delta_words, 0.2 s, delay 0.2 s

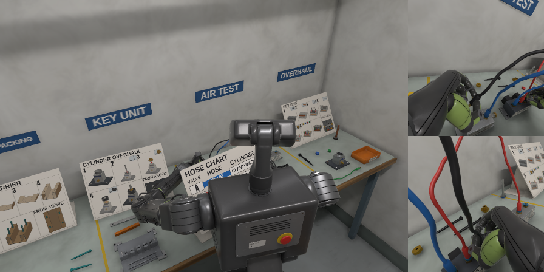R 208 979 1307, -60 63 50, 51 -18 84, 0, tips 19 37 103, 20 50 104, 7 45 63, -10 43 56, -22 41 51. L -22 914 1181, 72 60 35, 36 10 -93, 2, tips 17 -35 106, 19 -57 107, 7 -45 62, -10 -43 56, -22 -41 51. Base. Camera 1055, -2 52 85, 100 5 0

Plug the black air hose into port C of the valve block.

R right 1 down 12 near 1 tipnear 1 tipright 1 open 1t499496503i498510503m500498509r500498507l501498505 L right 1 down 1 away 2 tipaway 0 close 2t501491496i502509495m500500500r500500500l501500500 B500500500
